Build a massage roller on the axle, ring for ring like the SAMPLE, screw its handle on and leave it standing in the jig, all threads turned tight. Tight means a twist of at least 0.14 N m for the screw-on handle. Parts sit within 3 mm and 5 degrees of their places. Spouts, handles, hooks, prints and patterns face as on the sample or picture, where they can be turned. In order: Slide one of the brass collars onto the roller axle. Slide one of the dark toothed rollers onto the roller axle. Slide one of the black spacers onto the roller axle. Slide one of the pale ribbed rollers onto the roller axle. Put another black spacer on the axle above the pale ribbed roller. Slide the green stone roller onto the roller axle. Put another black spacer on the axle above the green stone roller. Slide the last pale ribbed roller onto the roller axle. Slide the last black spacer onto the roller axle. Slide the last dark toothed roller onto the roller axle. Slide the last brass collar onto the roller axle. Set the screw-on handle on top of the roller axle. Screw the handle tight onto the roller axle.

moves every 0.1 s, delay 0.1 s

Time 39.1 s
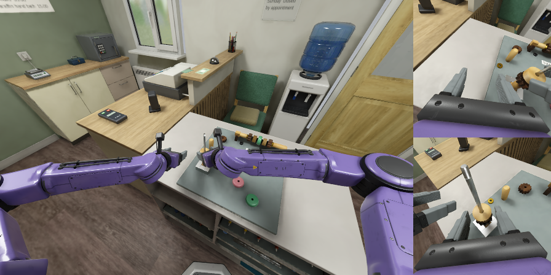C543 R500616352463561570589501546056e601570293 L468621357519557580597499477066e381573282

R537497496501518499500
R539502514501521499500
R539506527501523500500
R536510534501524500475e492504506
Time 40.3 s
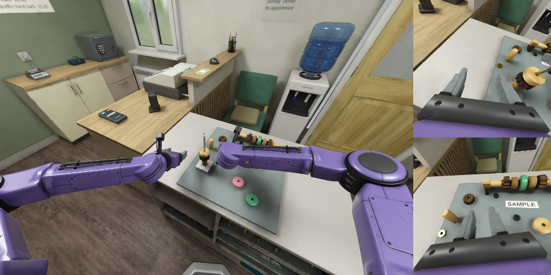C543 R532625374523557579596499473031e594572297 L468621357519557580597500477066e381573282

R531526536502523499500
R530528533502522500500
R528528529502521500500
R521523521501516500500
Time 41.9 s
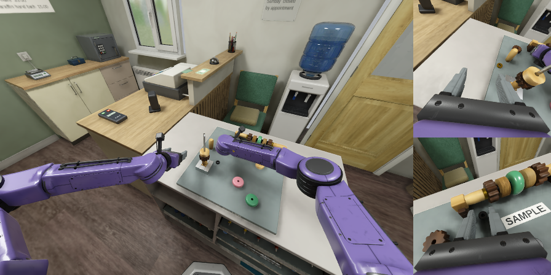C543 R551643396554554564577500436031e576585303 L468621357519557580597500477066e381573282

hold
hold
R500500500500500500469
hold
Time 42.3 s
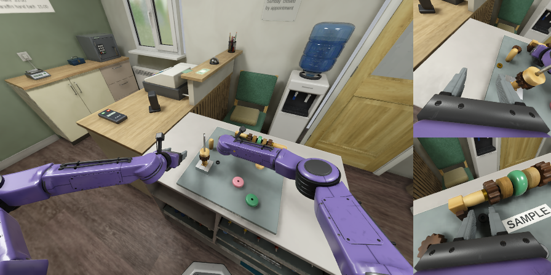C543 R552644397554554564577500436031e576586303 L468621357519557580597500477066e381573282

hold
hold
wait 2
R496496496
R492492492
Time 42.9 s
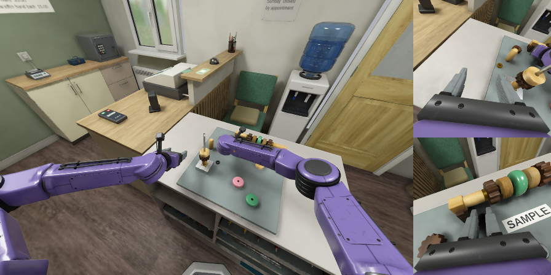C543 R552644397554554564577500436019e575586303 L468621357519557580597500477066e381573282

R487484485500498500500
R482476480500496500500
R477463477500489500500
R472453477500483500500
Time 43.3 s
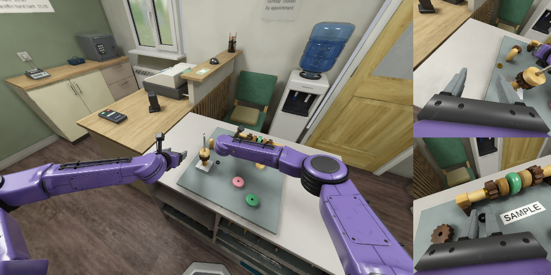C543 R547638392551554566579500439019e578582303 L468621357519557580597499477066e381573282

R469448477500479500500
R467448476500477500500
R467451476500476500500
R466453476500476500500
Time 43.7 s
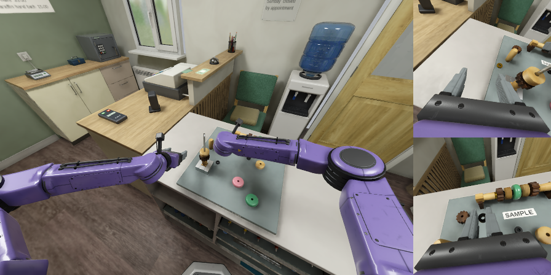C543 R536620384534554577592500460019e587571300 L468621357519557580597499477066e381573282

R466456477500476500500
R466458477500476500500e520490489
R466459476500476500500e517492490
R465460475500476500500e514492491
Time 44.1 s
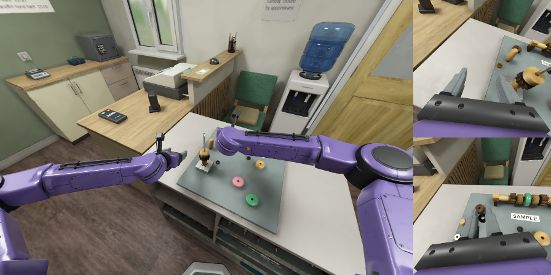C543 R525605375510554583599500488019e594565296 L468621357519557580597499477066e381573282

R464461475500475500500
R463462475500475501500
R462465474500476501500
R461469474500476500500
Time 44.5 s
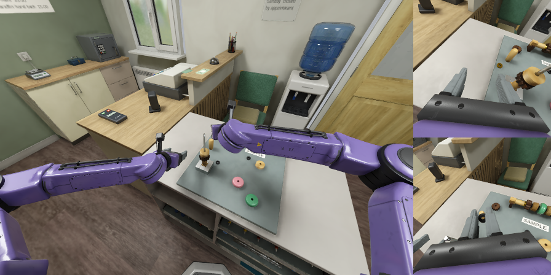C543 R512592367486554583599500517019e599562293 L468621357519557580597499477066e381573282

R463477474500477500500
R466485476500478500500
R477497482500485501500
R487505490
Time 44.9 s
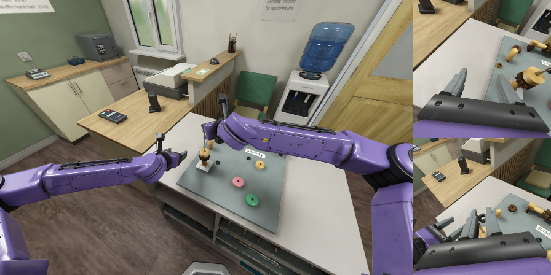C543 R499584358464554576590500543019e600561293 L468621357519557580597499477066e381573282

hold
hold
hold
hold
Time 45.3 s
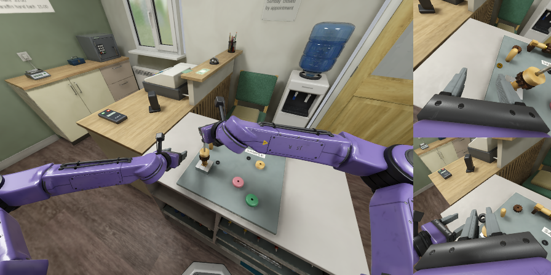C543 R497586356461554575589501546019e600562293 L468621357519557580597500477066e381573282

R500503499
R501505499
R501507500
R501509500
R500518500
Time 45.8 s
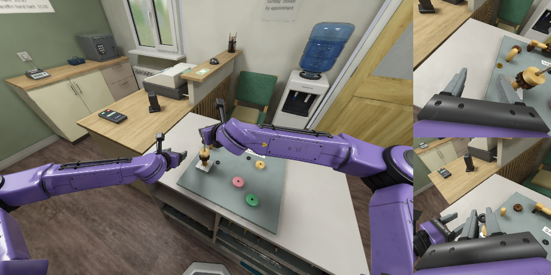C543 R497588356461554575589500546019e600563293 L468621357519557580597500477066e381573282

R500529500
R500540500
R500547500
R500547499
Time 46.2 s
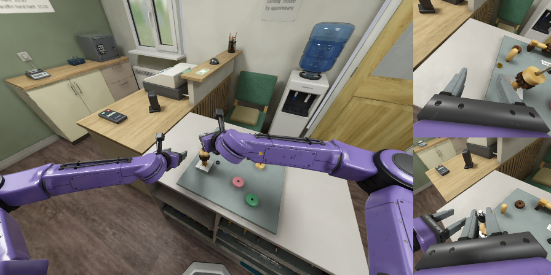C543 R497598356461554575589501546019e600567293 L468621357519557580597500477066e381573282

R500541499
R500531499
R500520499
R500511499
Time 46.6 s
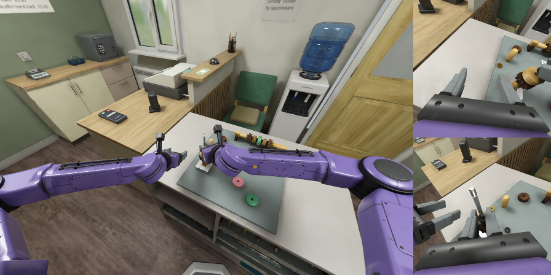C543 R497612356461554575589501546019e600574294 L468621357519557580597500477066e381573282

hold
hold
hold
hold
R500501500499500500516
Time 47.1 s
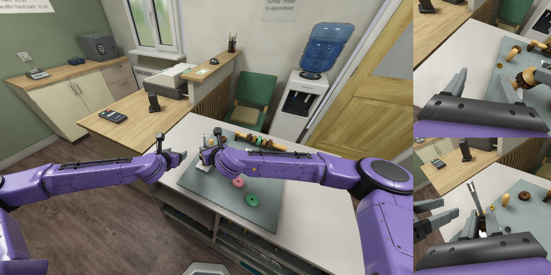C543 R497613356461554575589500546019e600575294 L468621357519557580597500477066e381574282

hold
hold
hold
hold
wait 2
